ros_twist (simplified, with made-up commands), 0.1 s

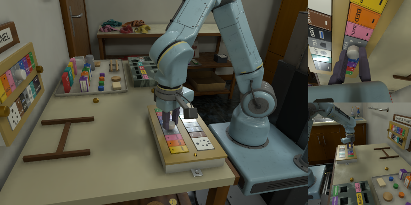R 445 147 63, -1 0 -100, 87 50 -1, 23. Camera 576 600 388, -17 -86 -48, -98 19 2

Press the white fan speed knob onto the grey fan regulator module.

twist: {linear: {x: 0.000, y: 0.000, z: -0.027}, angular: {x: 0.00, y: 0.00, z: 0.00}}
gripper: {position: 0.014}
